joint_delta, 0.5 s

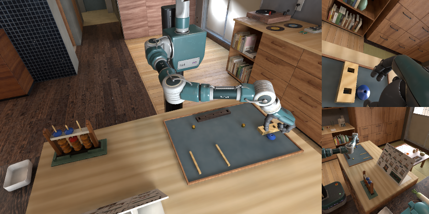R joints 83 6 -79 65 84 -59 -9, 619 184 864, 1 1 -100, 42 91 1, 46, tips 15 16 124, 24 78 126, 7 77 125, -10 40 66, -22 40 59. Torso joints 564. Base. Camera 977 -401 1444, -74 20 -64, 31 95 -6

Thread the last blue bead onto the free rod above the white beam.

R463502485500479532495501t500500500i500500500r500500500l500500500 T502
